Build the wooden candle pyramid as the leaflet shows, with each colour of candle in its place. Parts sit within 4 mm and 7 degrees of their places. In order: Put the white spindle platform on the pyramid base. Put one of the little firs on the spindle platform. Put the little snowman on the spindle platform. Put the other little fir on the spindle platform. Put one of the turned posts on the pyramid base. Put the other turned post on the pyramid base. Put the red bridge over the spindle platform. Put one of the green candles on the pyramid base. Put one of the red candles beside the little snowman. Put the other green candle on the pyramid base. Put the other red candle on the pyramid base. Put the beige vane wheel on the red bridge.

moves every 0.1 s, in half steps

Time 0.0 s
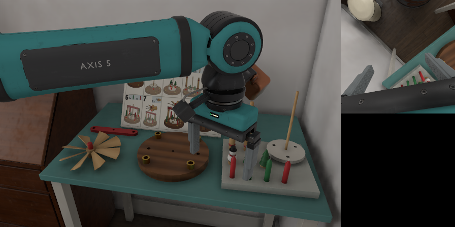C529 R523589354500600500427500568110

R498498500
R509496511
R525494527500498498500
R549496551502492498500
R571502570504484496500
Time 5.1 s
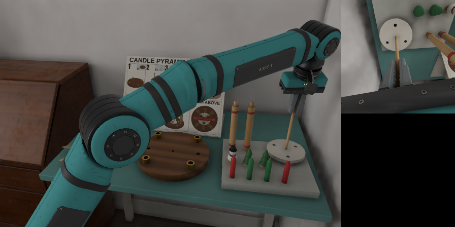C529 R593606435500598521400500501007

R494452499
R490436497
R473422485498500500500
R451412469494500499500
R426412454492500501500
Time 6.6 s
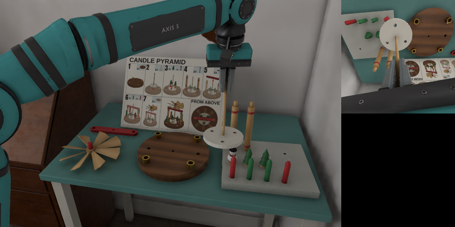C529 R535584427501599514400500503007

R377528546506502501500
R378530548506502501500
R380534550506502501500
R384536548506502501500
R391538547506500501500
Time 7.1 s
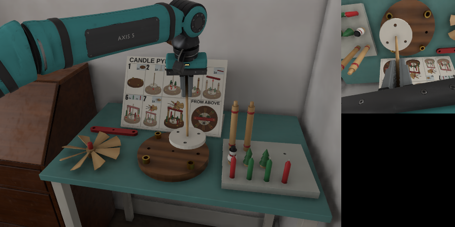C529 R509592438501598518400500505007

R412540537506500501500
R443540524
R471530511
R490518503
hold
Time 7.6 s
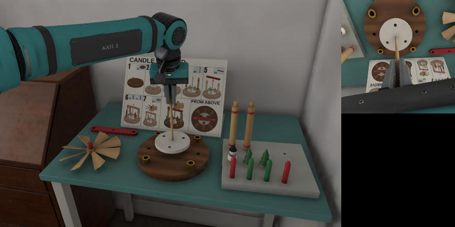C529 R499599443501598520400500505007

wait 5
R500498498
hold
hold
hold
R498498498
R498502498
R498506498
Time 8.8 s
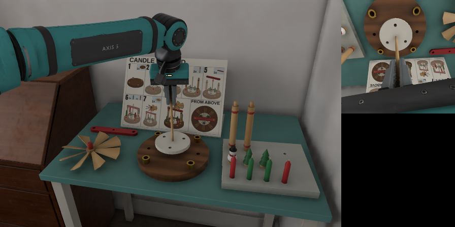C529 R499599442501598520400500505007

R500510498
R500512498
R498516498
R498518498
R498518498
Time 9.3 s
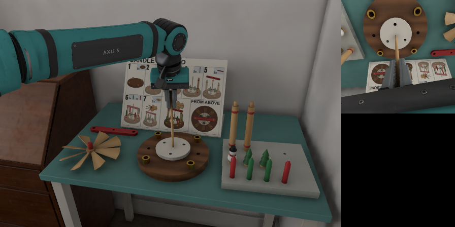C529 R499603442501598520400500505007

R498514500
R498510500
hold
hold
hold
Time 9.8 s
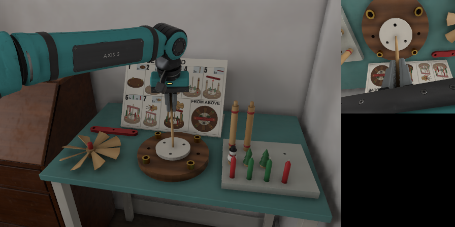C529 R499605442501598521400500505007

R498498498500500500520
hold
hold
hold
R500496498
R499484492
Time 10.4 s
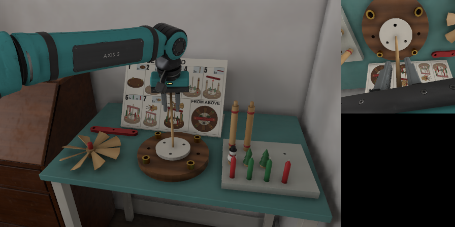C529 R499605442501598520400500505027

R500472480500496500500
R507466456500484500500
R522470438500474500500
R555480435504466500500
R586490443508462501506
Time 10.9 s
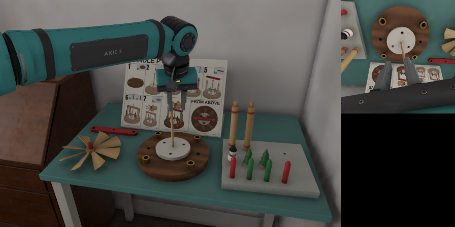C529 R505600432498598522401500488027

R608506451512460503500
R615518454512462503500
R615528456512464503500
R617534462512466503500
R614542468512466503500
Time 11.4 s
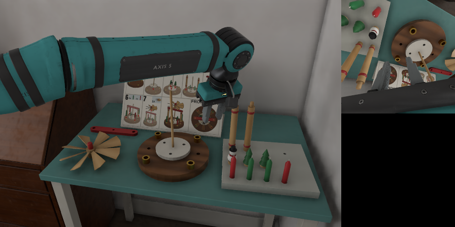C529 R531605423487595529408500460033

R613550473510468505500
R609560481510468505500
R602570486510470505500
R593576492508470505500
R583574493508474505500
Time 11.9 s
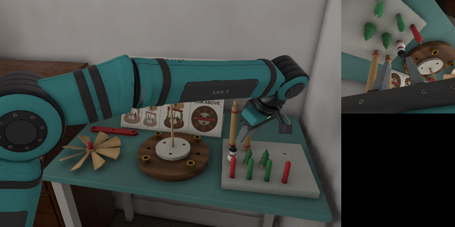C529 R555620419476592532421500439033

R557566498504480504500
R530552501502488502500
R508528505
R500512502500498500500
hold
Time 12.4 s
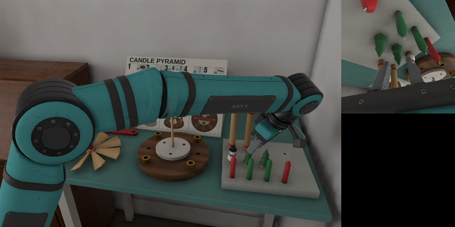C529 R561629419472591531426500433033

R498498500
hold
hold
hold
R496496500
R496496502
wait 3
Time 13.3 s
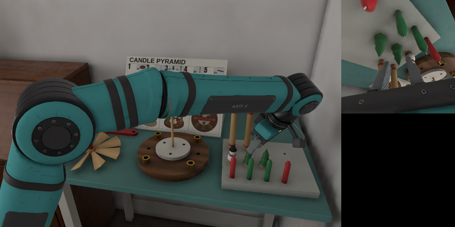C529 R561629419471591531426499433033

R494508503
R489520507
R487530511
R487532513
R489526511
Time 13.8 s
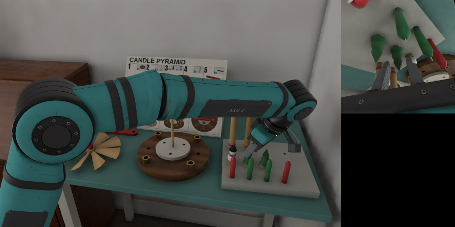C529 R559635421471591531426499433033

R491518507
R494510503
R494504501
R496500502
hold
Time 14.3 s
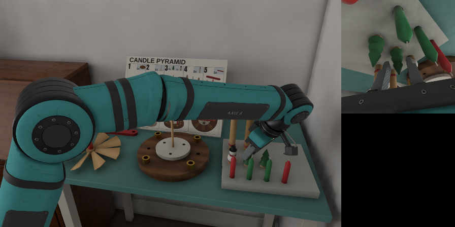C529 R558637422472591531426500433033

R498498502500500500466
hold
hold
hold
R496488500
R496470500
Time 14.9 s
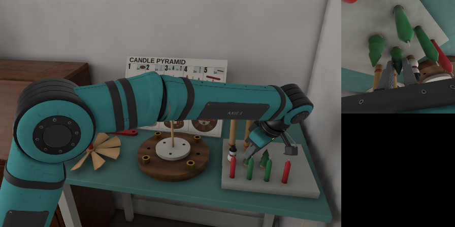C529 R558637422471591531426499433018

R493444505
R486416515
R471398529
R450396539502500500500
R425416543
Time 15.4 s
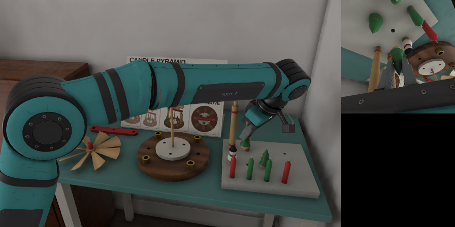C529 R554620426471591531426499433018

R399450542
R383484540
R377510544
R379524546
R378532548500500500500
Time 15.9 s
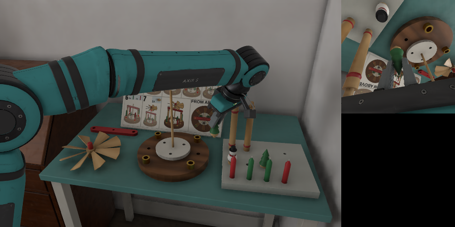C529 R530616436472591531426500433018

R383534544
R389536541
R414536531
R448536519
R475528507
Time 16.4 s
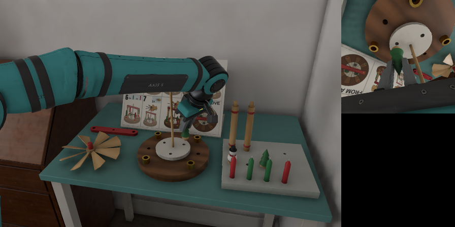C529 R509625445472591531426500433018

R492516501
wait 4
R498498498
hold
R500498498
hold
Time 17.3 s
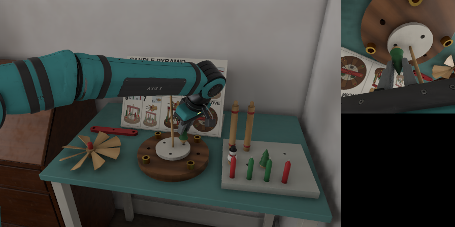C529 R508627445472591532426500433018

hold
hold
R498500500
R498502500
R498506500
R498510500
